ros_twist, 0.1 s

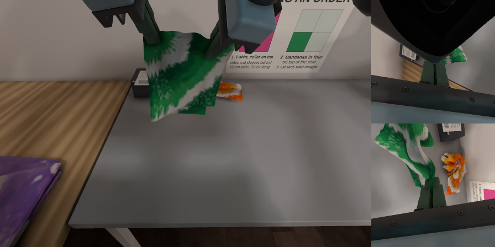R 558 -48 260, 55 26 -79, 82 0 57, 3. L 535 53 294, 56 -18 -81, -82 0 -57, 2. Base. Head 0 42. Camera 243 0 363, 74 0 -67, 0 -100 0

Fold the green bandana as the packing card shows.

right_twist: {linear: {x: 0.000, y: 0.000, z: 0.000}, angular: {x: 0.00, y: 0.00, z: 0.00}}
right_gripper: {position: 0.004}
left_twist: {linear: {x: 0.000, y: 0.004, z: 0.002}, angular: {x: 0.00, y: 0.00, z: 0.00}}
left_gripper: {position: 0.006}
cmd_vel: {linear: {x: -0.056, y: -0.101}, angular: {z: -0.01}}
head: {pan: 0.00, tilt: 0.00}
